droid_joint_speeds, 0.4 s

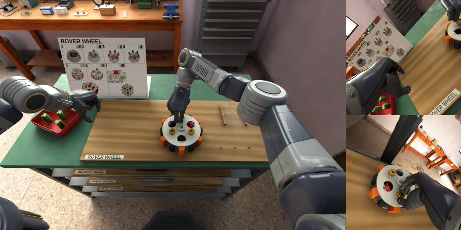R joints -2 79 -86 25 110 -106 -130, 520 -33 96, 0 1 -100, -94 35 1, 18, tips 15 30 124, 24 64 125, 6 62 125, -10 42 56, -22 42 51. L joints 79 82 -90 110 72 -57 18, 474 296 173, 0 0 -100, -96 26 0, 23, tips 15 -20 125, 15 -73 126, 7 -44 74, -10 -40 66, -21 -39 60. Torso joints 605. Base. Head 0 52. Camera 110 2 639, 61 0 -79, 0 -100 0

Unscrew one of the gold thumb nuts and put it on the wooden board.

[0.57, -0.08, 0.02, 0.75, 0.23, 0.62, 1.13, 0.74, -0.003, -0.050, 0.014, 0.003, 0.029, 0.005, 0.000, 0.026, 0.005, 0.000, 0.000, 0.000, 0.000, 0.000, 0.000, -0.01, 0.00, 0.00, 0.00, 0.00, 0.00, 0.00, 0.76, 0.000, 0.000, 0.000, 0.000, 0.000, 0.000, 0.000, 0.000, 0.000, 0.000, 0.000, 0.000, 0.000, 0.000, 0.000, -0.001, 0.000, 0.000, 0.000, 0.00, 0.00]
